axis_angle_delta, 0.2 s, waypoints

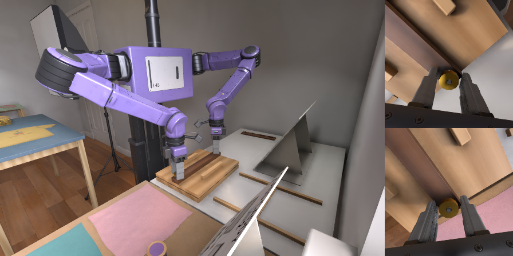R 367 -145 852, 0 0 -100, 96 -28 0, 38. L 330 118 850, 0 1 -100, -67 74 1, 38. Base. Camera 873 -507 1239, -71 63 -32, 67 74 -3

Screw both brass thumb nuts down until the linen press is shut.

right position: 0.0 0.0 0.0; rotation: 0.00 0.00 -1.00 11.5; gripper: 0.0
left position: 0.0 0.0 0.0; rotation: 0.00 0.00 -1.00 11.5; gripper: 0.0
base: 0.0 0.0 0.0
